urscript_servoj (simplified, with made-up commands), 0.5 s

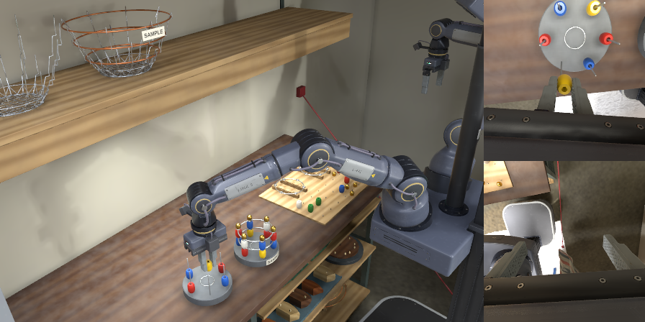R joints -17 -19 -22 103 -27 93 -6, 278 -375 378, 0 0 -100, 0 -100 0, 110. L joints 57 45 -8 43 -4 74 -68, 346 735 143, 0 0 -100, -12 -99 0, 19. Torso joints 565. Base. Camera -429 1287 993, 65 -59 -48, -69 -73 -4
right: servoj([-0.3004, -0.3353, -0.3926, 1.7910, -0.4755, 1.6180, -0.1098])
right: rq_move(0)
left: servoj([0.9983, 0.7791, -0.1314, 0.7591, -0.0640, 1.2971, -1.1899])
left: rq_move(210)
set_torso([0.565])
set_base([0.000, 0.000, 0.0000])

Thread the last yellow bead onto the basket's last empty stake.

left: servoj([1.0107, 0.8056, -0.1297, 0.7170, -0.0612, 1.3075, -1.1991])
left: rq_move(231)
